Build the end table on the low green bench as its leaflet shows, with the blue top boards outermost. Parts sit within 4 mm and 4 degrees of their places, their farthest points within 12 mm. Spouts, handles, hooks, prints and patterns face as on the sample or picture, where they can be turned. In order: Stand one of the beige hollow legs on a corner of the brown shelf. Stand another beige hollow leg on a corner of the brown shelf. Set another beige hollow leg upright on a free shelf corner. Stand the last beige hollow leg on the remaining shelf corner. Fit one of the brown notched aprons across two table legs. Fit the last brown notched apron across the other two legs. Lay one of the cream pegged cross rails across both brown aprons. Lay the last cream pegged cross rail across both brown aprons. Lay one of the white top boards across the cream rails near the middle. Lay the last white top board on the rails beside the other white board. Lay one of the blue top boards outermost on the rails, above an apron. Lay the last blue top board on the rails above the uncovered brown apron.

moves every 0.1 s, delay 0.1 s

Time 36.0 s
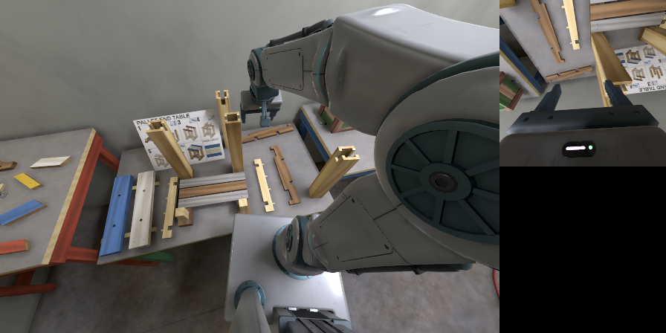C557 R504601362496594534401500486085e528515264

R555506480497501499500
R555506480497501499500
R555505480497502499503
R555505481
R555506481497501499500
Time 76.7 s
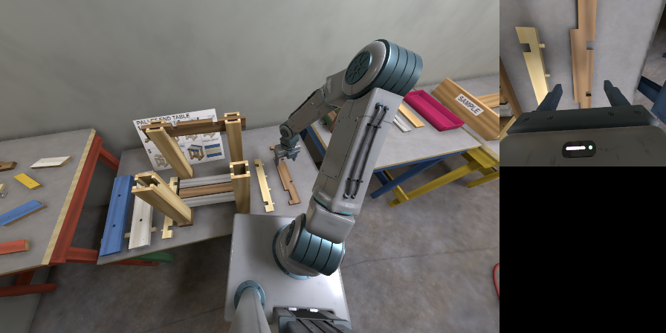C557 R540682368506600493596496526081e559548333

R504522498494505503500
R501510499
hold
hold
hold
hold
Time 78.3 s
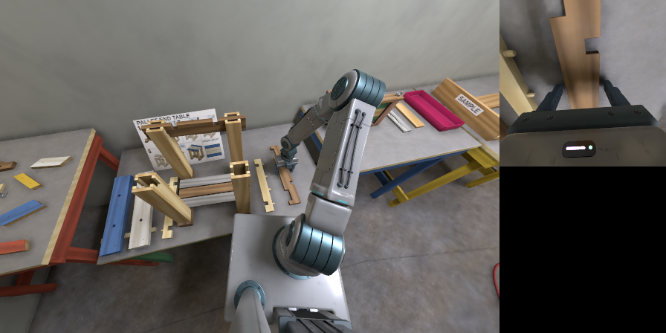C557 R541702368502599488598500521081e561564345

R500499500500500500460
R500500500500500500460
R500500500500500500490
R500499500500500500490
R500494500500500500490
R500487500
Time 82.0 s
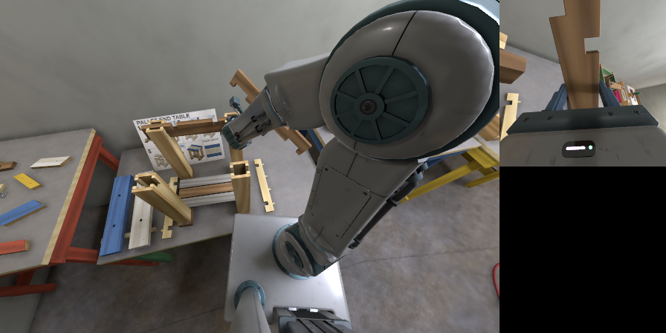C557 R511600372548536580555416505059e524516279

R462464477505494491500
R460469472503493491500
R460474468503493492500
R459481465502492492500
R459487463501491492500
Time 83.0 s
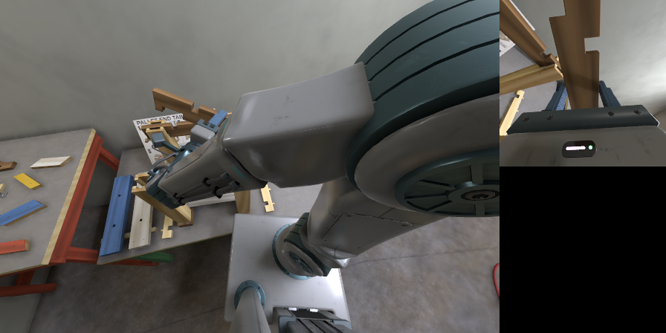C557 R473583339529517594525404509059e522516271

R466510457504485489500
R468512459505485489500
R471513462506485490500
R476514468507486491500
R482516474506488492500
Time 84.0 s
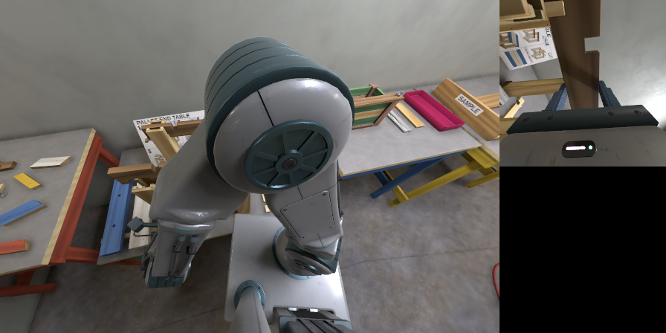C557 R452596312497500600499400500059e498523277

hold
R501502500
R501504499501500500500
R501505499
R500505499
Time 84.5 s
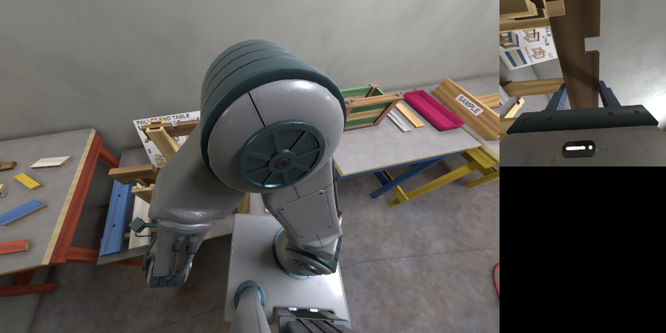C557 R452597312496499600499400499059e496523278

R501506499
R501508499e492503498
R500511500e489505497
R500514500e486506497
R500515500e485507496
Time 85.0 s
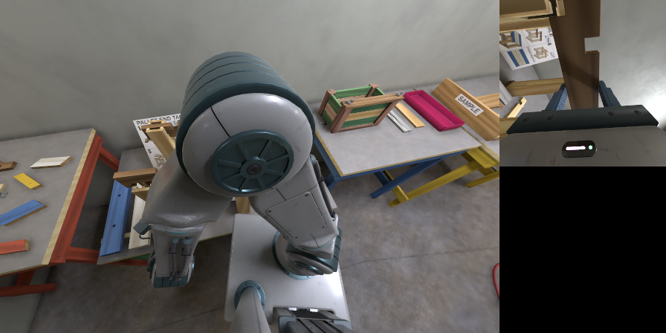C557 R452601312496499600499400499059e492525278

R500515500e485507494
R500514499e486507494
R500515500e488506495
R501512500
R501508500
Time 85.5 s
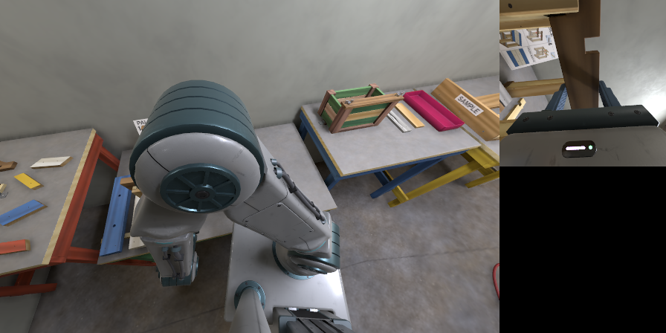C557 R452608312496495600497400495059e483530275

hold
hold
R501507500
R501512500
R500516500
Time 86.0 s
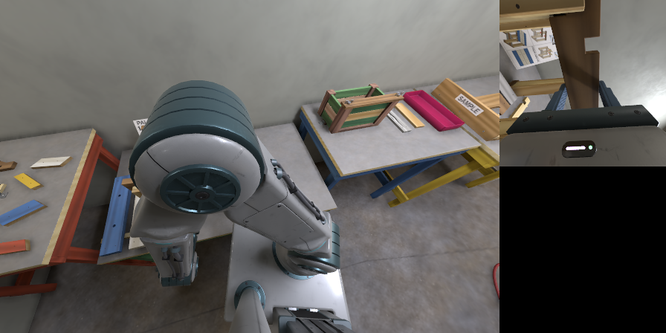C557 R452609312496498600499400498059e483530275

R500518500e486510497
R500518500e486509494
R500516500e488508494
R500513500e492505497
Re494506499
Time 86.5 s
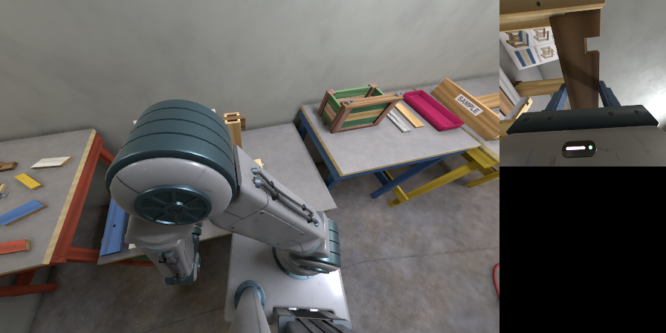C557 R452614313496497600500400497059e477533274

R500513500
hold
hold
R500509500
R500505500497499499519
R500504500
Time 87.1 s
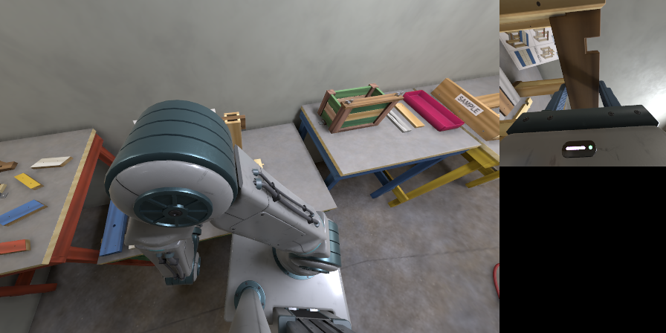C557 R452614312496498600499400498071e478533273

hold
hold
R501499499
R501499492
R501497482e501498485
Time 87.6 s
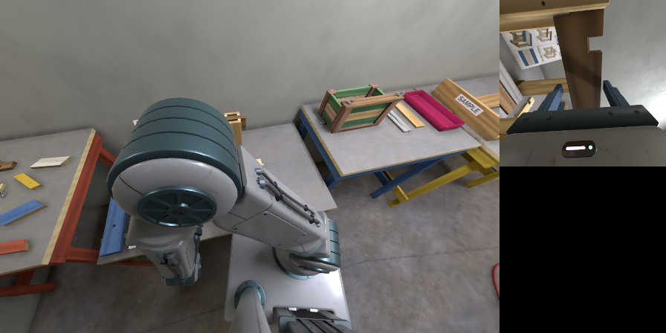C557 R453614311496499600499400499078e479532273

R501489471499502501500e510492477
R503478466497503503500e523485479
R508465476493506506500e544474490
R514457494489509509500e562469498
R521457514488511511500
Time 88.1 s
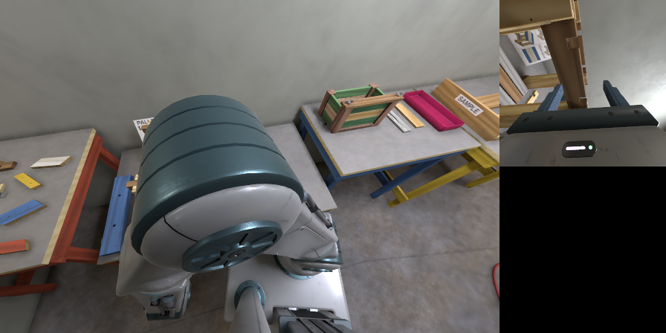C557 R455604300501506600504400506078e488526266

R527463527488511511500
R531471536488510510500
R534477540488509510500
R537484542489509510500
R538490542490510510496
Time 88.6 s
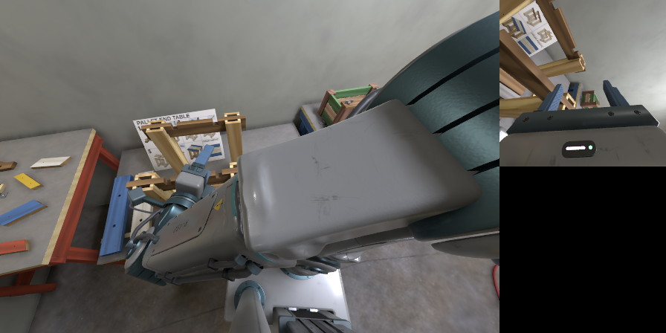C557 R470588315516529594526406524078e525515265

R538496542490509509500
R539500542490509509495
R541506542490509509500
R541511541489509510496
R539518540489509510500e513503498
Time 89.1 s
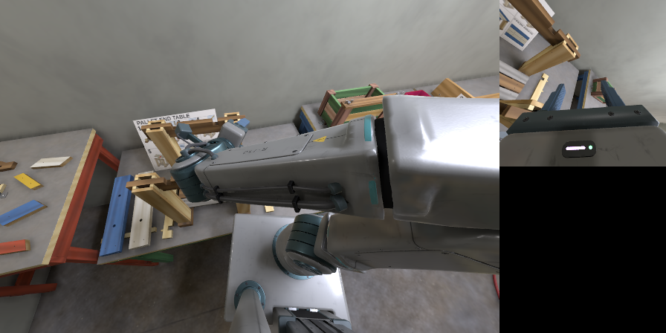C557 R492589338525551582547420536065e547517258

R538523537489510510497
R536531535489510510500
R534537531489510511500
R530544526489510511500
R526549522489510511500
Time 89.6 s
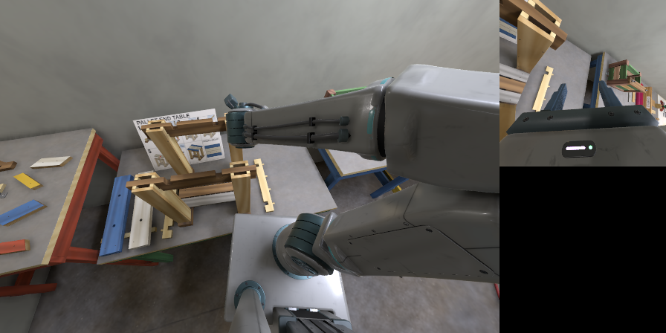C557 R508602354526570567566437540062e546516260

R521553517488509511500
R517556512488509511500
R512558507489509510500
R508560503489509510500
R504561500489509510500
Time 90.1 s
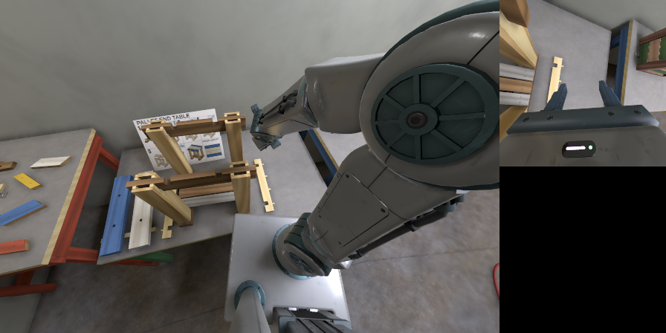C557 R517630360521586547583459538062e529515275

R500560497490509510500
R496560494490508510500
R494559491490508510500
R493559490490508510500
R491558489491508510500
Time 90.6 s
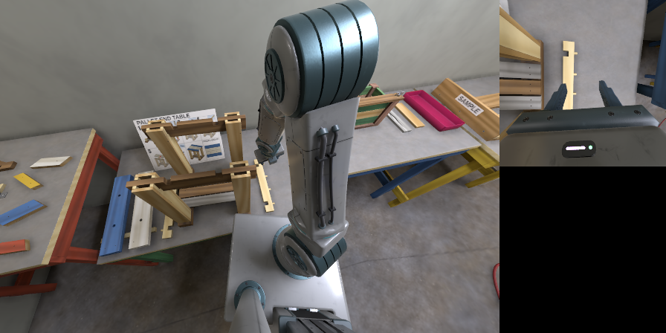C557 R516661358511596527594481530062e512524301

R489556489491507510500
R489551489491507509500
R492539492493506507500
R495526495495504505500
R498513498
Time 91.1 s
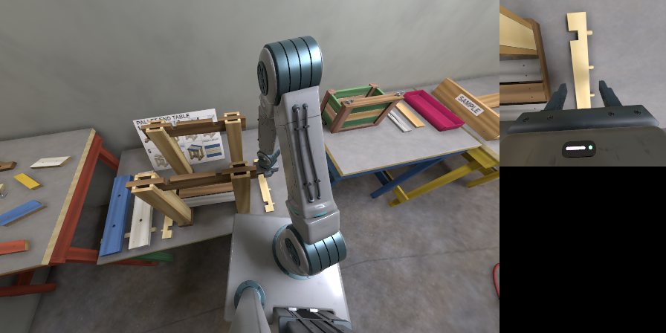C557 R512686353499599513598498519062e511540327

hold
hold
hold
hold
hold
R500507501
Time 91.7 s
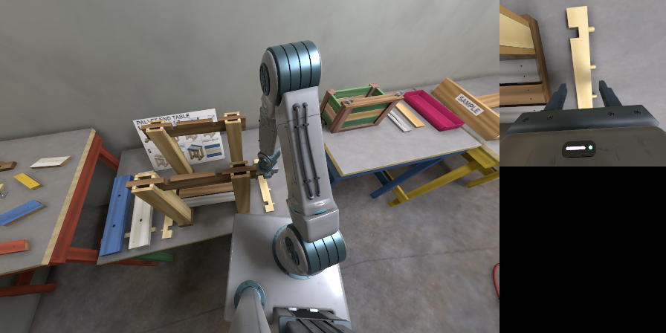C557 R511688353498599511598500519062e513543331

R500516502
R500525503
R500529503e485527520
R500527501
R500520501
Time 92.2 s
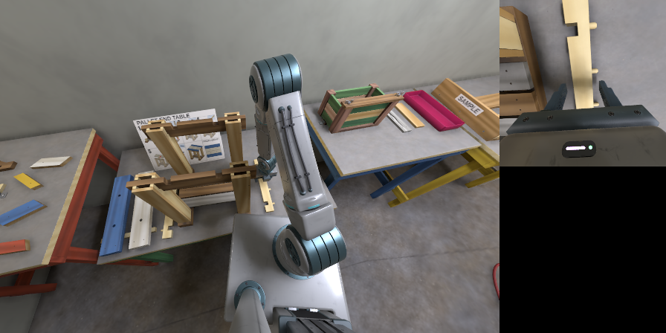C557 R511700354498599511598500519062e506554338

R500510500
hold
hold
R500500500500499500460
R500500500500499500460
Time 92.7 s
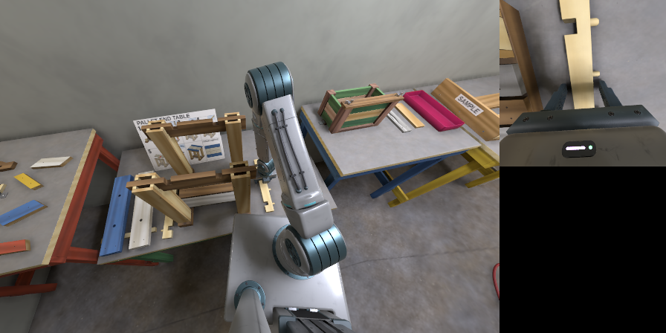C557 R511702354498599511598500519061e505557340

R500500500500500500460
R500500500500500500490
R500499500500500500490
R500494500500500500490
R500487500
R500478500
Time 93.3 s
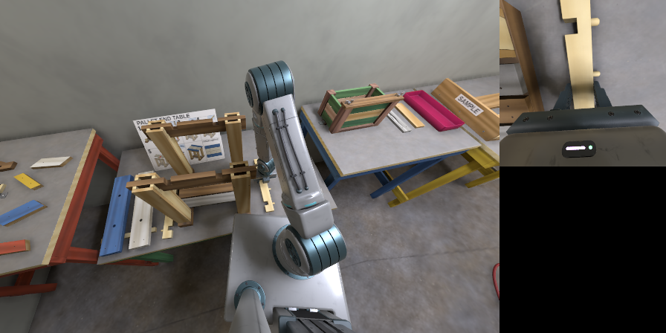C557 R511701354498599511598500519039e505556339

R501473500
R501475500
R500482500
R500491500
hold
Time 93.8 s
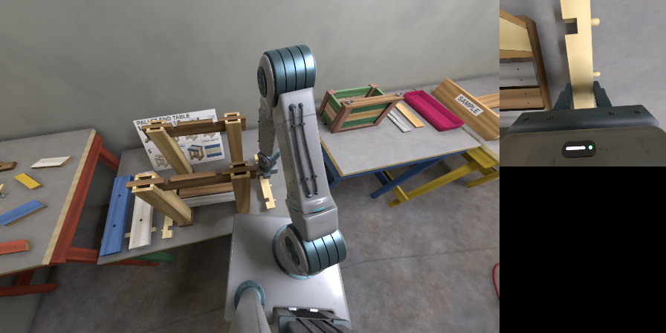C557 R511690354498599511598500519039e512546333

hold
hold
R501497499498502500500
R503493498495505499500
R506490497491508499500
R508488496488510499500
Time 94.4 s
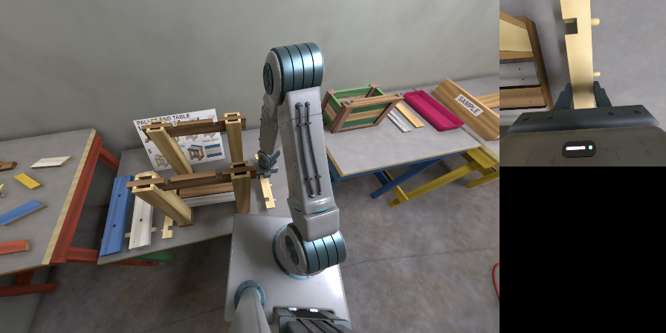C557 R512689353499600508599500516039e516544332

R510486496487512498500
R510485495486513498500
R510484494485514498500
R511484495485514498500
R510484495486514498500
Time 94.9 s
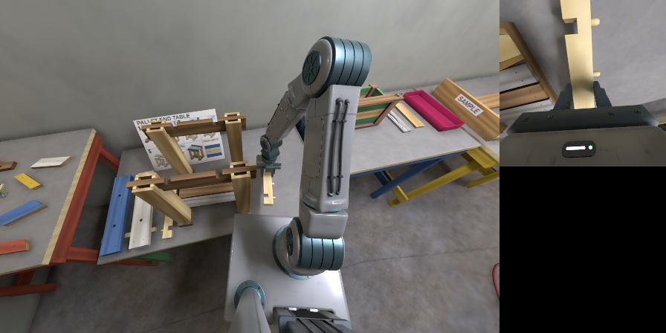C557 R517682351502599485600498495039e536542333

R509484495486514498500
R510483495486514498500
R510482495486514497500e507501500
R509481495486514497500e504501499
R508480495486514497500
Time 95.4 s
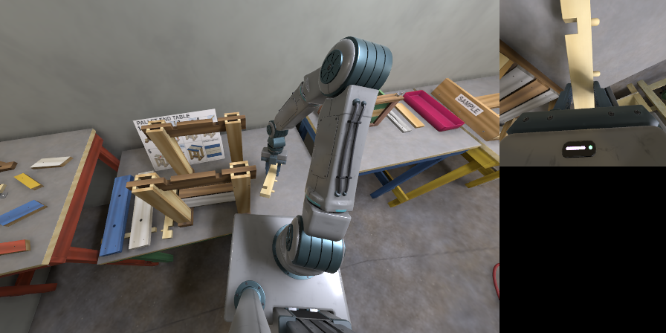C557 R522673349499592461595489472039e543543333

R508479495486515497500
R507478495486515497500
R506478495486515497500
R506477495487514497500
R505476496487514496500
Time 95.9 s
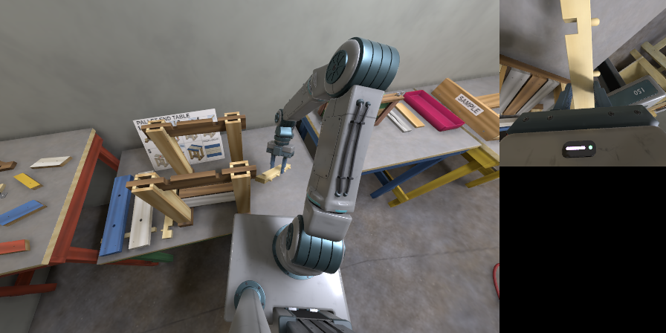C557 R526661346490579440583473451039e547543332

R504475496487514496500
R503474496487515497500
R502473496487515497500
R501472495486515497500
R499471496486515496500
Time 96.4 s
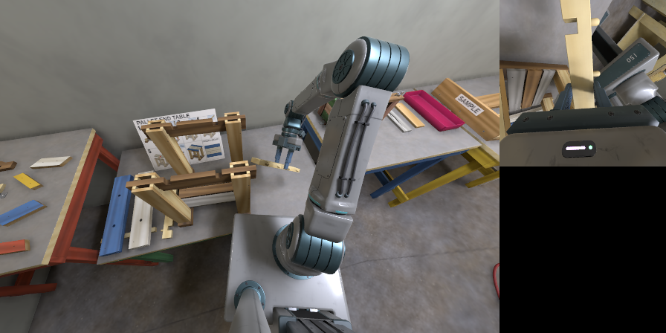C557 R527649344478567429568458440039e549542331

R498470496487515496500
R496469496487515496500
R493468496487514497500
R492467496487514497500
R490466496487515497500
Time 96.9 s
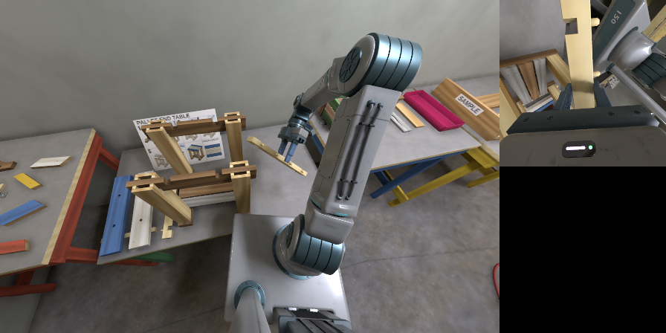C557 R525632342461550423546437437039e550538326

R487465496487515497500
R484464497487515497500
R481463497487515497500
R477462496486515497500
R474462496486514498500
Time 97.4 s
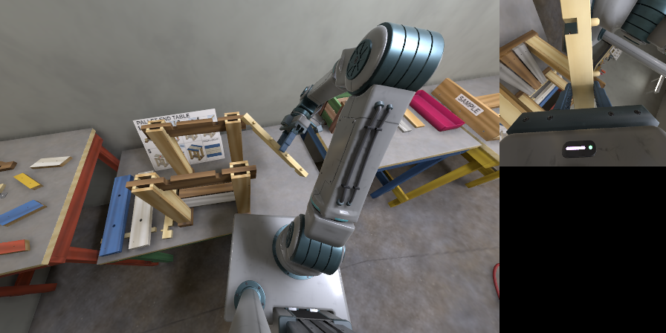C557 R518615340444537425526423442039e549533320

R469462496486514498500
R466463496487515499500
R462464496487515499500
R459467497486515500500
R456471497486515500500
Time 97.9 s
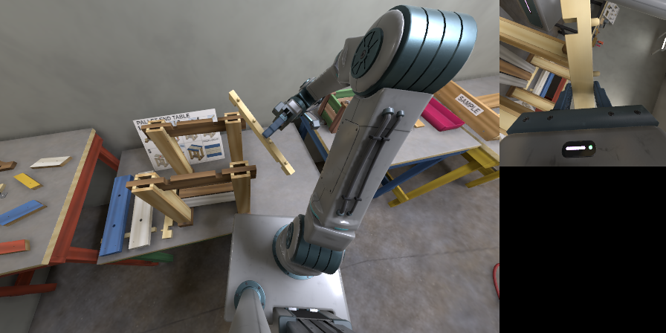C557 R500595338426521437508409460039e542525308

R454475497486515501500
R454481497487515501500
R454488498486515501500
R457499499486515501500
R462510499487515501500
